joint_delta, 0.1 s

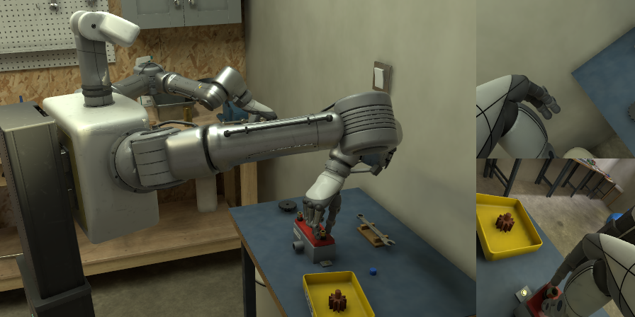R joints 91 63 -109 93 -56 90 30, 483 -279 84, 0 1 -100, -99 -10 0, 11, tips 15 32 134, 17 70 135, 7 47 77, -11 43 69. L joints 73 62 -68 130 55 -74 71, 603 128 182, 0 0 -100, -95 31 0, 69, tips 12 -8 134, 25 -93 136, 7 -93 135, -11 -43 71. Torso joints 705. Base. Camera -232 -1016 692, 50 78 -37, 83 -55 -4

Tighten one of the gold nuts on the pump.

R534461493542380546336493t501504500i500495500m500500503r500500503 L499500500500499501500501t500500500i500500500m500500500r500500500 B500500500
